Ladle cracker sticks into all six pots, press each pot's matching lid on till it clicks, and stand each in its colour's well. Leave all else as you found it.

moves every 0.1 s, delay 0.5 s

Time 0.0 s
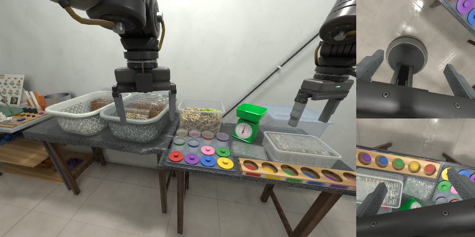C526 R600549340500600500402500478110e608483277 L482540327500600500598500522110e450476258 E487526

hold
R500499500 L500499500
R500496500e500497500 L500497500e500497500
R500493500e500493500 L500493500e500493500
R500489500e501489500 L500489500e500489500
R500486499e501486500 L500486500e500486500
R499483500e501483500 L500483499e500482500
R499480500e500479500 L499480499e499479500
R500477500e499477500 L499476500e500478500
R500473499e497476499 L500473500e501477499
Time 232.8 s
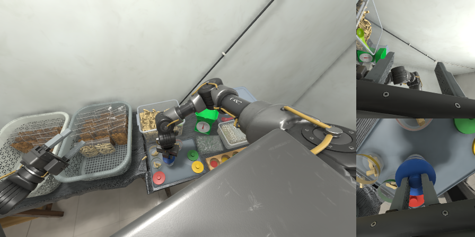C552 R487690326499600498597500474022e536591352 L409607313550500587500400500075e399636206 E470552

hold
hold
R501502501
R501491501
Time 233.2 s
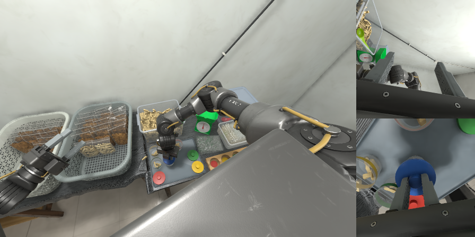C552 R487693326499600498597500474022e536593351 L409607313550500587500400500075e399636206 E470552

R501474501
R500458500
R501456499
R500462499
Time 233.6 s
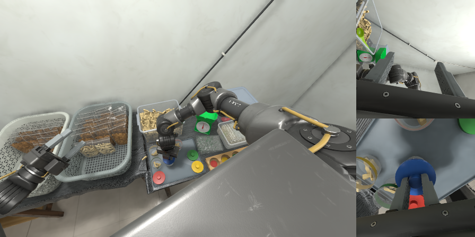C552 R487693327499600498597500474022e536594352 L409607313550500587500400500075e399636207 E470552

R500477500
hold
R500500500
hold
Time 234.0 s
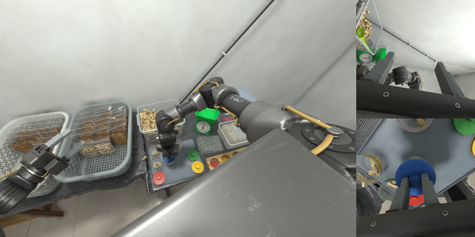C552 R488679326498600498597501474022e537586355 L409607313550500587500400500075e399636206 E470552

hold
R507500499
R516500499
R530502499e525497505
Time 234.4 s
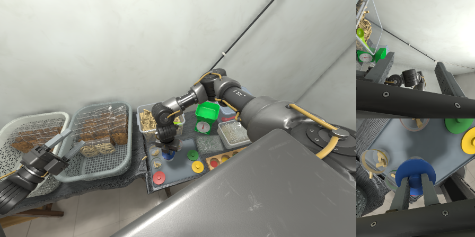C552 R488674326499600498597500474022e537582356 L409607313550500587500400500075e400636206 E470552

R542502499e535497505
R550502498
R554503497500500499500
R555504497
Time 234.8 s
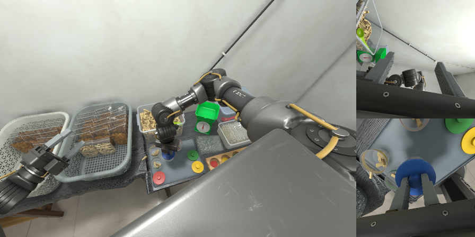C552 R489674326499600498597500474022e540582356 L409607313550500587500400500075e400636206 E470552

R554503498
R553502498
R554503498
R554503498
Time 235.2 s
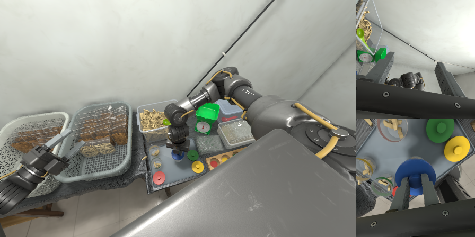C552 R509675325499600498597500474022e556582358 L409607313550500587500400500075e399636206 E470552

R554503498
R553502500e557486478
R553502502
R553502506
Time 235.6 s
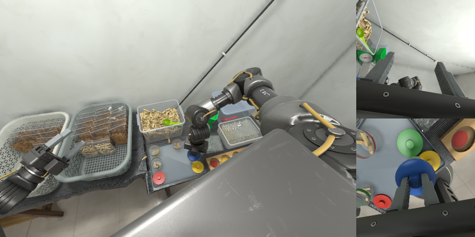C552 R531676324500600498597500474022e579581354 L409607313550500587500400500075e400636206 E470552

R553503508
R553502510501500500500
R553502511
R553502511
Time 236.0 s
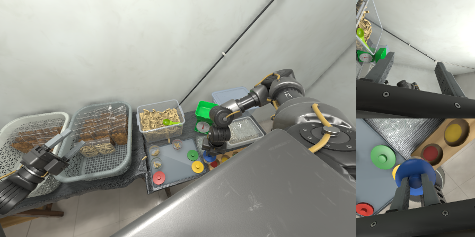C552 R550677324500600498597499474022e603576346 L409607313550500587500400500075e399636206 E470552

R552502511
R552502510
R552502511
R550502510
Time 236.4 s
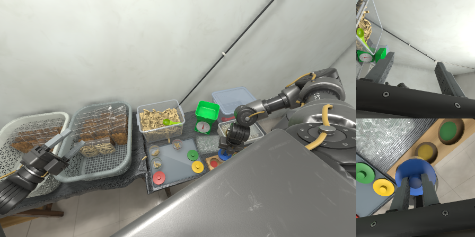C552 R572678327500600498597499474022e622568332 L409607313550500587500400500075e399636206 E470552

R547502509
R535501507
R523501505
R511500502
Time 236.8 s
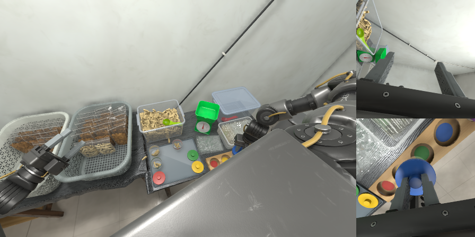C552 R594679332500600498597500474022e632560322 L409607313550500587500400500075e399636206 E470552

hold
hold
R500500500
hold
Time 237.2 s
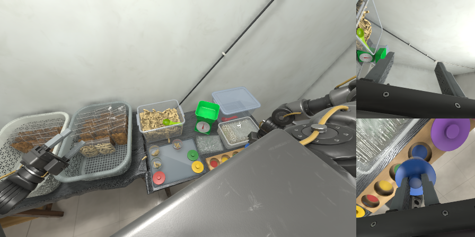C552 R610680335500600499597500474022e636556317 L409607313550500587500400500075e399636206 E470552

R500502502
R501506506
R502512508
R502518507
R502522505
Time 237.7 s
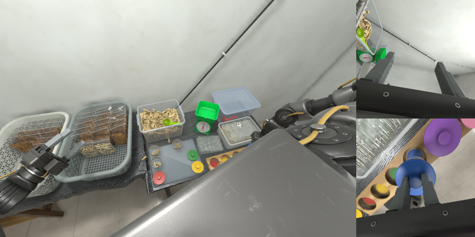C552 R612680335500600499597500474022e636556317 L409607313550500587500400500075e399636206 E470552

R501522502
R500518501
R500512500
R500506499
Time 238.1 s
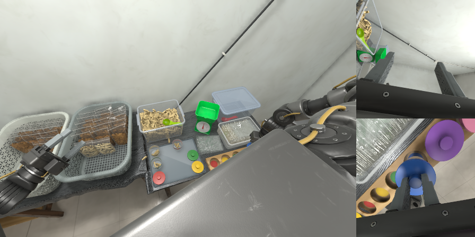C552 R613684338500600499597500474022e634559320 L409607313550500587500400500075e399636206 E470552

R500502499
hold
hold
R500501500499500500512
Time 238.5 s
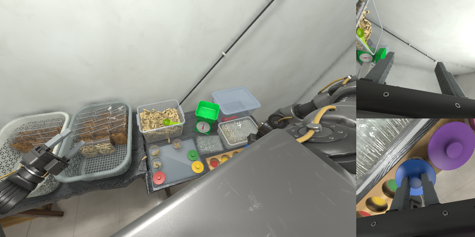C552 R613692339500600499597500474022e631564323 L409607313550500587500400500075e399636206 E470552

hold
hold
hold
R500499500
